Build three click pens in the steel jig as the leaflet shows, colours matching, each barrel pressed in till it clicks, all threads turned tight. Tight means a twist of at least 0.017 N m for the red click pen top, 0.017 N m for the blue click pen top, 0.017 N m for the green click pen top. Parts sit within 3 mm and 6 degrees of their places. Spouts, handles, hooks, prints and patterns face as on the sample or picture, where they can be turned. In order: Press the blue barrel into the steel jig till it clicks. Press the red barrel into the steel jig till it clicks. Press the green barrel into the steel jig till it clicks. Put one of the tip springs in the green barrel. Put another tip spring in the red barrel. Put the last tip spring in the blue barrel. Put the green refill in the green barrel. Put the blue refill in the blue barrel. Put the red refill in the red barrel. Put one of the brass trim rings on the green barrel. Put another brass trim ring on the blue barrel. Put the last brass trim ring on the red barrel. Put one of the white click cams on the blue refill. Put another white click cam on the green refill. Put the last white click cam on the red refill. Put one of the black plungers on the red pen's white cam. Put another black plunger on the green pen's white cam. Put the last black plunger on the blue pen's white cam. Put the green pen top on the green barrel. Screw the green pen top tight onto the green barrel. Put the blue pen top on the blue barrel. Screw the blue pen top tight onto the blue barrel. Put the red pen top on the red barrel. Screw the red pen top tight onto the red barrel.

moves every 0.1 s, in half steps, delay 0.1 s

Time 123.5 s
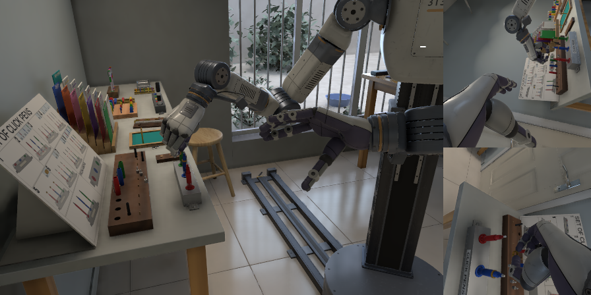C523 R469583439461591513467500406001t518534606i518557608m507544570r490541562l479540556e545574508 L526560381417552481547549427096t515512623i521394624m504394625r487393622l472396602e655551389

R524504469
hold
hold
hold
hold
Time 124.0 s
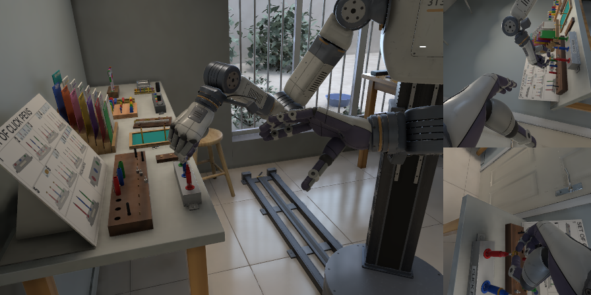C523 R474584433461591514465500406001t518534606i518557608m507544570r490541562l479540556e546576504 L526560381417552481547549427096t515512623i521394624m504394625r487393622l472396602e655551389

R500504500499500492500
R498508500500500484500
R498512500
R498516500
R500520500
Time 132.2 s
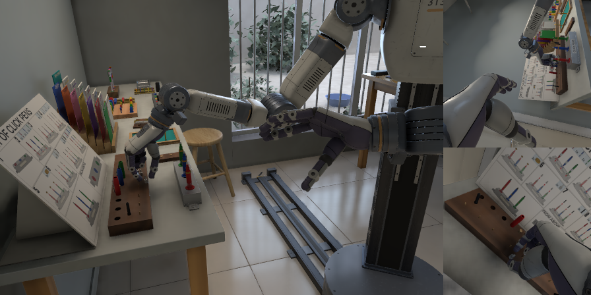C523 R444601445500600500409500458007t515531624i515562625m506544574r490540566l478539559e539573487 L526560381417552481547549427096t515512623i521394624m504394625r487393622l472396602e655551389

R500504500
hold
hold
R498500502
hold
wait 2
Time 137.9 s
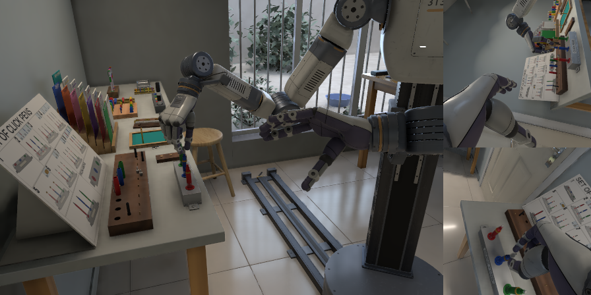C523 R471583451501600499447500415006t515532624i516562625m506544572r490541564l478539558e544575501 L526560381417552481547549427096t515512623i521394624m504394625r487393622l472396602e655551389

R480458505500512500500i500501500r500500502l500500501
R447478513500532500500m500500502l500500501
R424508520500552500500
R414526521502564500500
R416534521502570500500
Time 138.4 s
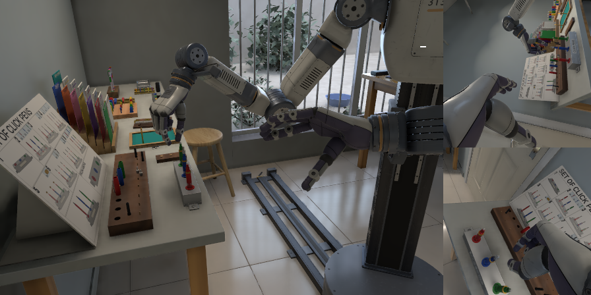C523 R462577453501600499431500427007t515531624i515563625m506544574r490540566l478539560e540573499 L526560381417552481547549427096t515512623i521394624m504394625r487393622l472396602e655551389

R416534521502574502500
R420538520502570502500
R422542518502564502500
R435548514502548502500
R457550510500530502500
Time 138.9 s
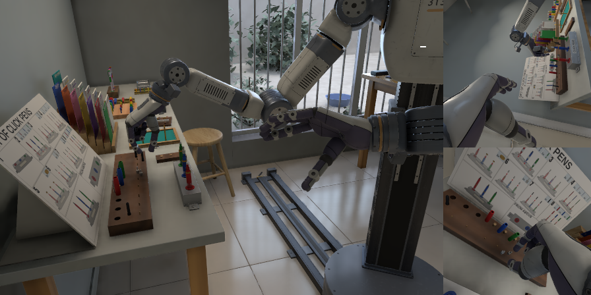C523 R440588458501600500402501483007t515531624i515563625m506544574r490540566l479539560e534569488 L526560381417552480547549427096t515512623i521394624m504394625r487393622l472396602e655551389

R478542505500514502500
R494524503
hold
hold
hold
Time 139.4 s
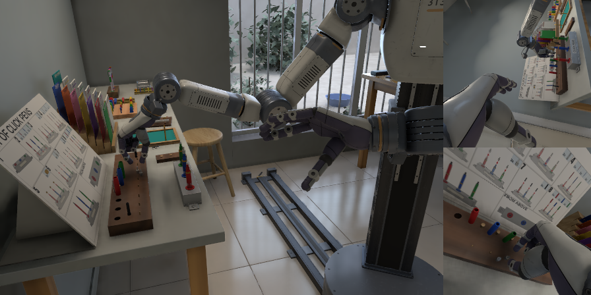C523 R436594459500600500400500492007t515531624i515563625m506544574r490540566l479539560e534570487 L526560381417552481547549427096t515512623i521394624m504394625r487393622l472396602e655551389

R500518498
R500534498
R500538500
R498526500
R500514500
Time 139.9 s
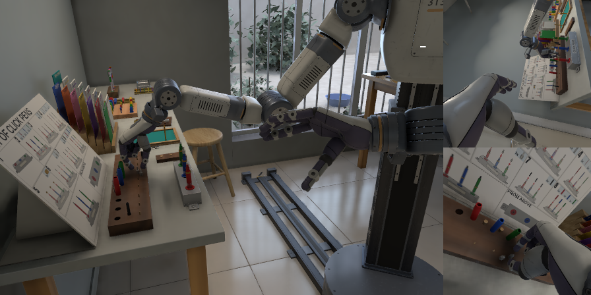C523 R436599459500600500400500492007t515531624i515563625m506544574r490540566l479539560e536570487 L526560381417552481547549427096t515512623i521394624m504394625r487393622l472396602e655551389

hold
R500500500
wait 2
Rt500505500i500496500
hold
Ri500496500
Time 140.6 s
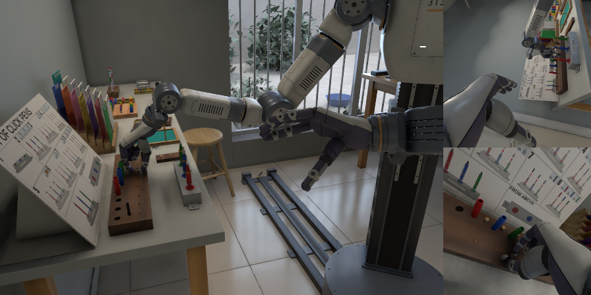C523 R435601459500600500400500492004t515533624i515561625m506544574r490540566l479539560e536571487 L526560381417552481547549427096t515512623i521394624m504394625r487393622l472396602e655551389

hold
Rt500504499i500496499m500500498r500500498l500501498
Rt500501500i500498500m500499500r499500500l501500500
Rt500503499i500496499m500500498r500500498l501500499
Rm500500497r500500498l500500498
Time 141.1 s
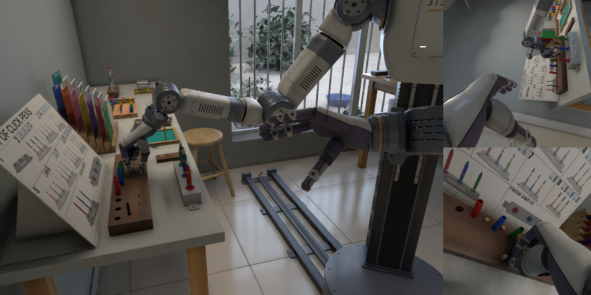C523 R435601459500600500400500492000t515537624i516558625m506544574r490540565l479539559e536571487 L526560381417552481547549427096t515512623i521394624m504394625r487393622l472396602e655551389

R500490500t500504499m500500497r500500497l500500497
R500474500500498500500m500500497r500500497
R500448500500486500500r500501498l500501498
R500422500500470500500t501504499m500500498
R513410504500452500500
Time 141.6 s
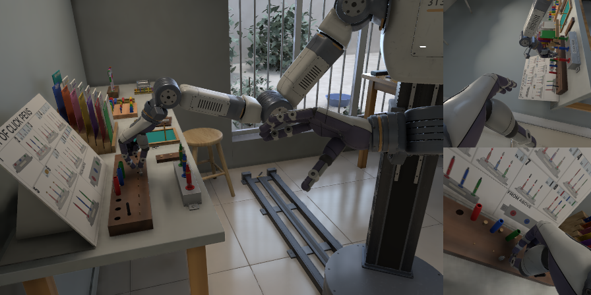C523 R435596459500600500401500489000t515537624i516557625m507544570r490541562l479539556e535570488 L526560380417552481547549427096t515512623i521394624m504394625r487393622l472396602e655551389

R532414510500438500500
R556436515500430500500e500496546
R579464520500428500500
R594490522500430498500
R598500526500436498500
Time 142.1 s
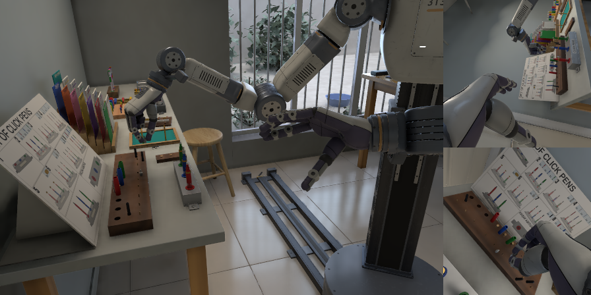C523 R448578462499600501423500436000t515537624i516557625m507544569r490541561l478540555e535569501 L526560381417552481547549427096t515512623i521394624m504394625r487393622l472396602e655551389

R590504525500450498500
R575510521500470498500
R550512514500486498500
R525508505
R506504501
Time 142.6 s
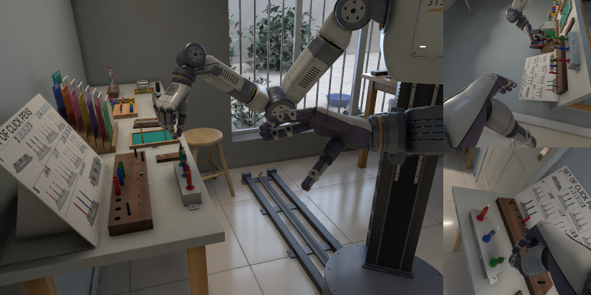C523 R466579467499600500446500416000t515537624i516557625m507544569r490541561l478540555e543573508 L526560381417552481547549427096t515512623i521394624m504394625r487393622l472396602e655551389

R500502500500500498500
hold
hold
R502504502496500501500
R504508501492500503500
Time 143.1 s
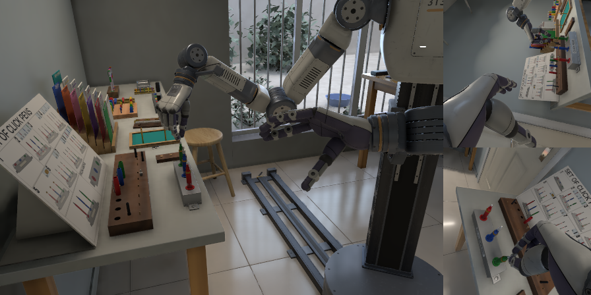C523 R466579467500600500446500416000t515537624i516557625m507544569r490541561l478540555e543573508 L526560381417552481547549427096t515512623i521394624m504394625r487393622l472396602e655551389

R504510501492500503500
R502508500
hold
hold
hold
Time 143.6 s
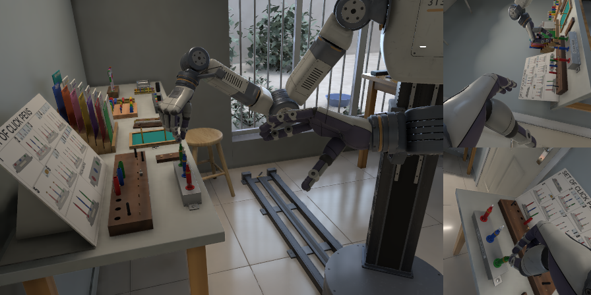C523 R467581467498600496446496416000t515537624i516557625m507544569r490541561l478540555e546575507 L526560381417552481547549427096t515512623i521394624m504394625r487393622l472396602e655551389

R500508500
R500514500
hold
hold
hold
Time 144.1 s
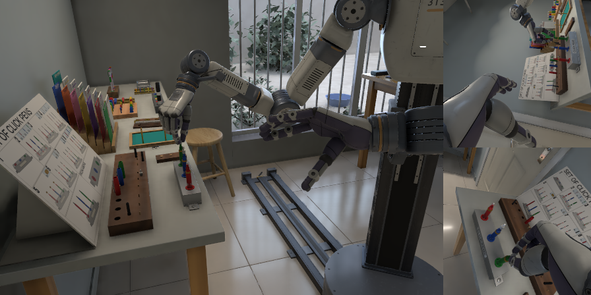C523 R467583467498600496446496416000t515537624i516558625m507544569r490541561l478540555e546575507 L526560381417552481547549427096t515512623i521394624m504394625r487393622l472396602e655551389

Rt500503499
Rt500501500i500499500
Rt500499500i500501500
Rt500497500i500503500
Rt500496500i499504500
hold
Rt500497500m500500502r500500502l500500502
Rt500498500i500502500
Rt500498500m500500502
Rm500500502r500500502l500500502
R500496500m500500502
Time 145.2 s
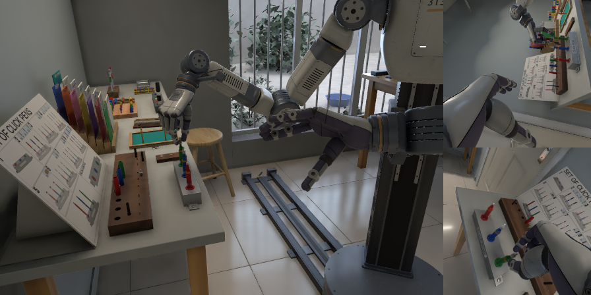C523 R467583467498600496446496416006t515532624i516562625m507544571r490541563l478540557e546575507 L526560381417552481547549427096t515512623i521394624m504394625r487393622l472396602e655551389

R500474500m500500502r500500502
R494450497500500502500m500500502l501499501
R464448485505504505500r500499501
R434464470509506509500
R410482459511508511500r500499501
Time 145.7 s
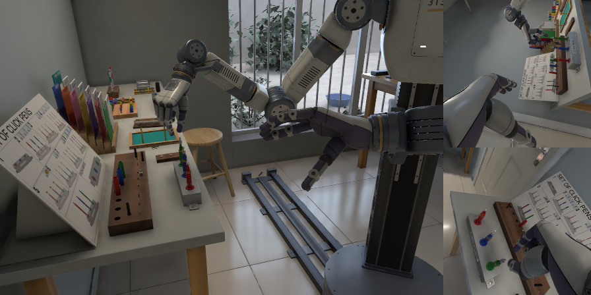C523 R460574464495600499445496417007t515531624i516563625m507544574r490540566l479539559e538570506 L526560381417552481547549427096t515512623i521394624m504394625r487393622l472396602e655551389

R404498456512510513500
R408520457514512514500
R420542462514512516500
R452568474514510514500e501506474
R480586486512508513500
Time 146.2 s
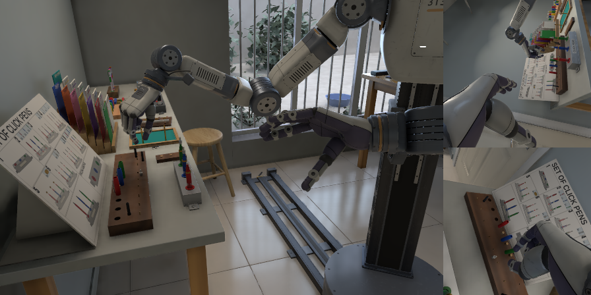C523 R440579456486598510438499421007t515531624i516563625m507544574r490540566l479539559e529563501 L526560381417552480547549427096t515512623i521394624m504394625r487393622l472396602e655551389

R497586494507506507500
R500568500505504505500
R500538502
R502516500
hold
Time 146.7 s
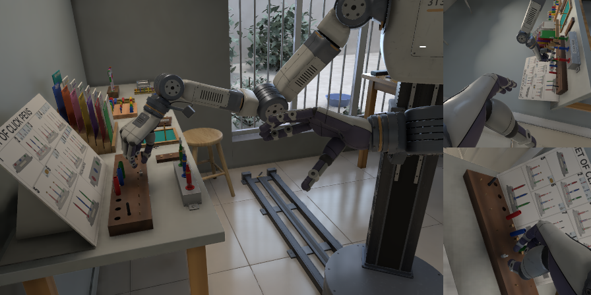C523 R439594455481597516435500424007t515531624i516563625m507544574r490540566l479539559e533568498 L526560381417552481547549427096t515512623i521394624m504394625r487393622l472396602e655551389

hold
hold
R500518500
R500534500
R500538500
R500526500498500500500
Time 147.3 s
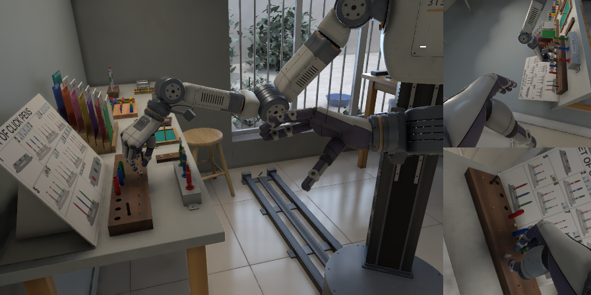C523 R439599455481597516435500424007t515531624i516563625m507544574r490540566l479539559e535569498 L526560381417552481547549427096t515512623i521394624m504394625r487393622l472396602e655551389

R502514500
hold
R500500500
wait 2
Rt500505500i500495500
hold
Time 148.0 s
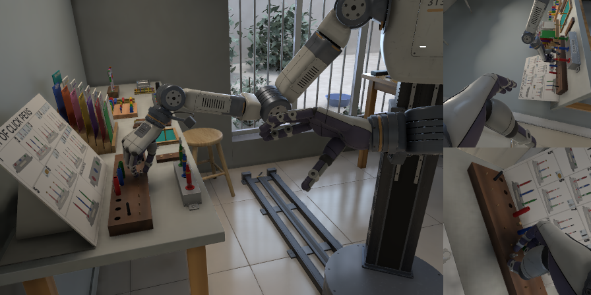C523 R439601455481597515435500424007t515531624i516563625m507544574r490540566l479539559e535570498 L526560381417552481547549427096t515512623i521394624m504394625r487393622l472396602e655551389

Ri500495500
Rt500502499i500497499
Rt501504499i501496499m500500498r500501498l500500498
Rt500501499i500498499m499500500r499500500l500500501
Rt500503499i500496499m500500498r500500498l500500499
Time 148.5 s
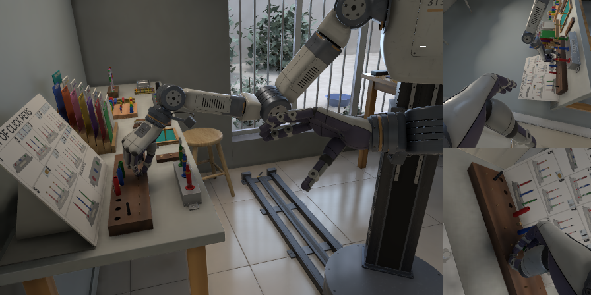C523 R439601455481597515435500424000t515536624i516557625m507544573r490540565l479539558e535570498 L526560381417552481547549427096t515512623i521394624m504394625r487393622l472396602e655551389

Rm500500498r500500497l500501498
R500490500m500500497l500500497
R500472500m500500497l500500498
R500446500500498500500i500498499r500501498
R500424500500496500500m500500498l500501499
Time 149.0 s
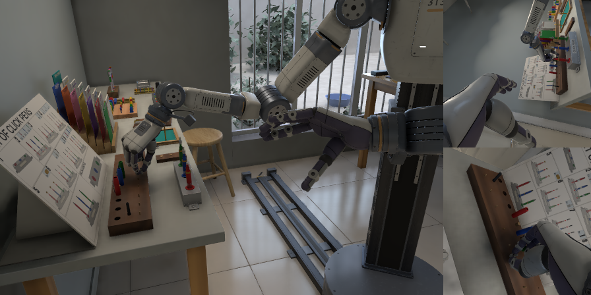C523 R439598455481597515435500424000t515536624i516556625m506544570r490540562l478539556e534568499 L526560381417552481547549427096t515512623i521394624m504394625r487393622l472396602e655551389

R509412493500494500500
R528414482500494500500
R554434467500492498500
R575464456500490498500e521520491
R586490449500490498500
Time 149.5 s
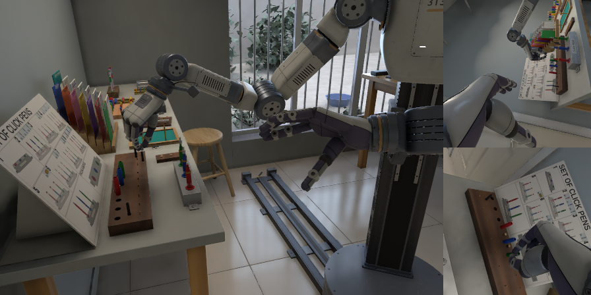C523 R446579450480597514440499420000t515536624i516556625m506544568r490541561l478540555e533568499 L526560381417552481547549427096t515512623i521394624m504394625r487393622l472396602e655551389

R592500446500492500500
R590500446500492500500
R584500449500492500500
R573502454
R560510464
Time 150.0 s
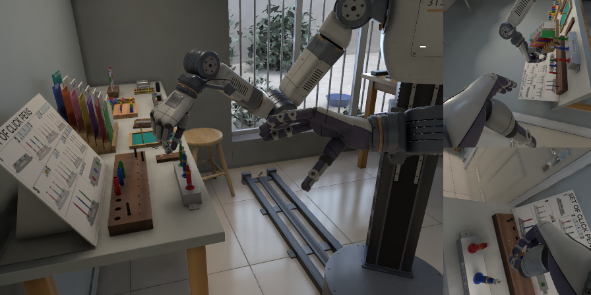C523 R468578437479597513446499416000t515536624i516556625m506544568r490541561l478540555e542575497 L526560381417552481547549427096t515512623i521394624m504394625r487393622l472396602e655551389

R539510477500498498500
R519506490
hold
hold
hold
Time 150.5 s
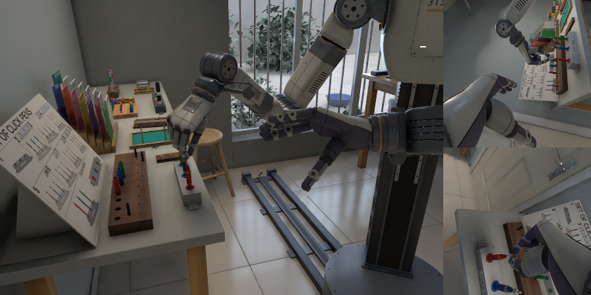C523 R475579433479597512447500415000t515536624i516556625m506544568r490541561l478540555e545576497 L526560381417552481547549427096t515512623i521394624m504394625r487393622l472396602e655551389

R498506500497500504500
R498510500495500509500
R498510500
R498506500
hold
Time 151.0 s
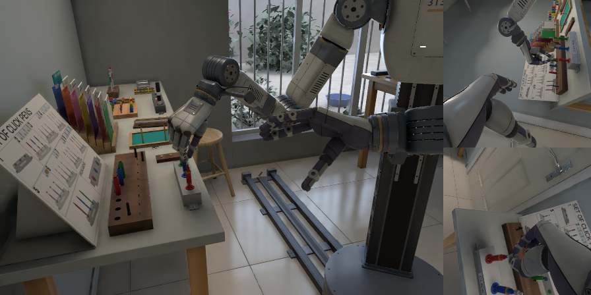C523 R475581433476596510447496415000t515536624i516556625m506544568r490541561l478540555e547577498 L526560381417552481547549427096t515512623i521394624m504394625r487393622l472396602e655551389

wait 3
R502500500
hold
hold
Rt501503500
hold
hold
